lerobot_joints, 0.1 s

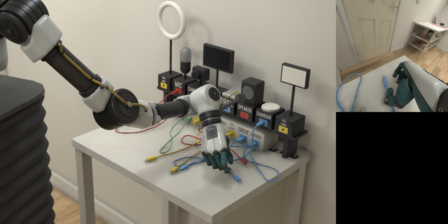R joints 20 32 55 -7 -103 156, 322 -629 29, 9 -40 -91, -97 -22 0, 19, tips 17 23 106, 17 71 108, 6 43 74, -10 40 66, -22 39 59. Torso joints 422. Base. Camera -978 -1025 809, 83 38 -41, 42 -91 1
{"j1.pos": 20.4, "j2.pos": 32.3, "j3.pos": 55.5, "j4.pos": -6.8, "j5.pos": -102.9, "j6.pos": 156.4, "grip.pos": 20, "thumb_x.pos": 16.6, "thumb_y.pos": 23.1, "thumb_z.pos": 106.3, "index_x.pos": 16.9, "index_y.pos": 70.7, "index_z.pos": 107.6, "middle_x.pos": 6.5, "middle_y.pos": 43.3, "middle_z.pos": 73.9, "ring_x.pos": -9.6, "ring_y.pos": 40.1, "ring_z.pos": 65.7, "little_x.pos": -21.6, "little_y.pos": 39.2, "little_z.pos": 59.1, "t1.pos": 422.1, "forward.pos": 0.0, "left.pos": 0.0, "turn_left.pos": 0.0}

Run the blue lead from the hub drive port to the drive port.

{"j1.pos": 22.2, "j2.pos": 31.6, "j3.pos": 50.6, "j4.pos": -8.5, "j5.pos": -98.9, "j6.pos": 156.0, "grip.pos": 20, "thumb_x.pos": 16.5, "thumb_y.pos": 22.9, "thumb_z.pos": 106.3, "index_x.pos": 16.2, "index_y.pos": 71.0, "index_z.pos": 107.5, "middle_x.pos": 6.5, "middle_y.pos": 43.4, "middle_z.pos": 74.0, "ring_x.pos": -9.7, "ring_y.pos": 40.2, "ring_z.pos": 65.4, "little_x.pos": -21.5, "little_y.pos": 39.2, "little_z.pos": 59.2, "t1.pos": 422.1, "forward.pos": 0.0, "left.pos": 0.0, "turn_left.pos": 0.0}
